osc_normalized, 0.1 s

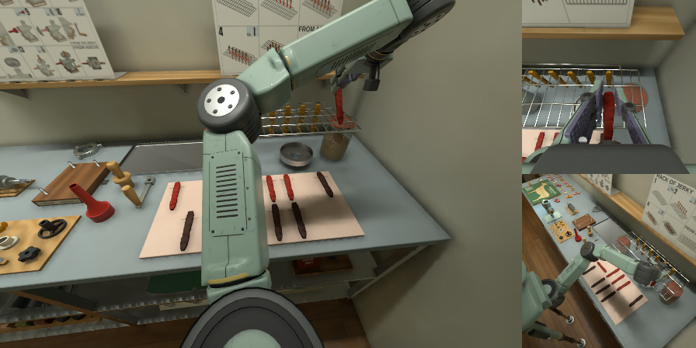R 787 -313 315, 73 0 -69, 0 -100 0, 19. Base. Head -6 43. Camera 238 -9 476, 73 -8 -68, -11 -99 0

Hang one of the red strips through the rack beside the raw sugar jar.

[0.122, -0.001, 0.002, -0.006, -0.115, 0.013, 0.82, 0.000, 0.000, 0.000, 0.000, 0.000]
